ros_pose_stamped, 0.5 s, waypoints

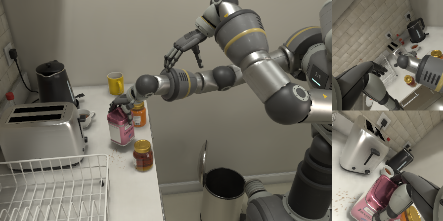R 806 -145 1032, 9 -7 -99, 76 -64 11, 77, tips 14 -5 104, 18 88 104, 3 82 106, -11 81 102, -24 78 90. L 600 -6 1294, 0 0 -100, -100 0 0, 81, tips 13 10 103, 18 -89 104, 3 -90 105, -11 -90 102, -24 -88 86. Camera 756 782 1663, -11 -83 -55, -99 13 0
right_pose: {position: {x: 0.8060, y: -0.1445, z: 1.0323}, orientation: {x: 0.905, y: 0.421, z: 0.025, w: 0.050}}
right_gripper: {position: 0.0771}
right_thumb: {thumb_x: 0.0137, thumb_y: -0.0048, thumb_z: 0.1038}
right_index: {index_x: 0.0176, index_y: 0.0880, index_z: 0.1043}
right_middle: {middle_x: 0.0028, middle_y: 0.0817, middle_z: 0.1056}
right_ring: {ring_x: -0.0111, ring_y: 0.0811, ring_z: 0.1022}
right_little: {little_x: -0.0239, little_y: 0.0782, little_z: 0.0905}
left_pose: {position: {x: 0.6003, y: -0.0056, z: 1.2941}, orientation: {x: 0.707, y: -0.708, z: 0.000, w: 0.000}}
left_gripper: {position: 0.0806}
left_thumb: {thumb_x: 0.0126, thumb_y: 0.0103, thumb_z: 0.1033}
left_index: {index_x: 0.0177, index_y: -0.0890, index_z: 0.1043}
left_middle: {middle_x: 0.0034, middle_y: -0.0895, middle_z: 0.1052}
left_ring: {ring_x: -0.0105, ring_y: -0.0901, ring_z: 0.1021}
left_little: {little_x: -0.0236, little_y: -0.0879, little_z: 0.0857}

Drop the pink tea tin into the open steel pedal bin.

right_pose: {position: {x: 0.7078, y: -0.1556, z: 1.0383}, orientation: {x: 0.905, y: 0.422, z: 0.025, w: 0.049}}
right_gripper: {position: 0.0616}
right_thumb: {thumb_x: 0.0091, thumb_y: 0.0341, thumb_z: 0.1008}
right_index: {index_x: 0.0166, index_y: 0.0575, index_z: 0.1077}
right_middle: {middle_x: 0.0036, middle_y: 0.0607, middle_z: 0.1026}
right_ring: {ring_x: -0.0093, ring_y: 0.0699, ring_z: 0.1031}
right_little: {little_x: -0.0222, little_y: 0.0793, little_z: 0.0896}
left_pose: {position: {x: 0.6001, y: -0.0062, z: 1.2938}, orientation: {x: 0.707, y: -0.707, z: 0.000, w: 0.000}}
